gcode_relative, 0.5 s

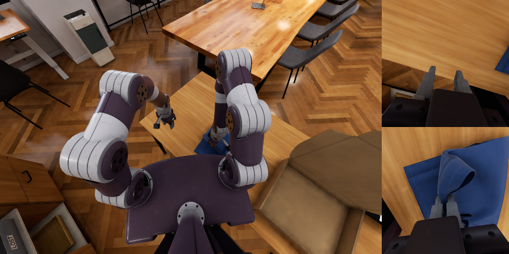R 257 -182 78, -1 0 -100, 65 -76 0, 11. L 398 67 131, -1 0 -100, -65 -76 1, 41. Base. Camera 5 -10 841, 45 -6 -89, -14 -99 0

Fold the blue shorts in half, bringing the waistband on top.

T1 G91 G1 X-6.6 Y9.2 Z-23.6 A0.0 B0.0 C0.0 S5.4
T2 G91 G1 X0.0 Y0.3 Z0.0
